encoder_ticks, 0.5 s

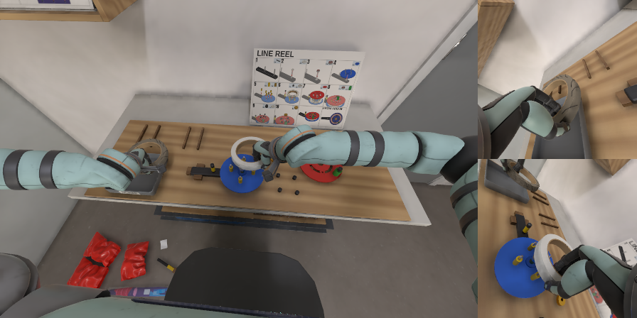R joints 73 48 -75 121 64 -76 82, 430 -31 125, -1 -1 -100, 81 59 -1, 12, tips 13 25 104, 18 49 106, 3 51 105. L joints 60 87 -81 141 55 -96 142, 391 320 113, 7 4 -100, -87 -48 -8, 13, tips 12 -25 104, 17 -50 105, 3 -52 105. Torso joints 253. Base. Camera 129 8 587, 56 5 -83, 8 -100 -1
2873,2590,1195,3429,2778,1180,2981,12,13,25,104,18,49,106,3,51,105,2727,3036,1128,3648,2675,956,3664,13,12,-25,104,17,-50,105,3,-52,105,253,0,0,2048

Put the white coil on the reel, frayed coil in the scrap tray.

2861,2553,1179,3440,2756,1191,2955,0,16,44,98,17,36,101,4,45,103,2683,3037,1091,3588,2670,928,3800,0,13,-41,99,17,-40,102,3,-46,103,252,0,0,2048
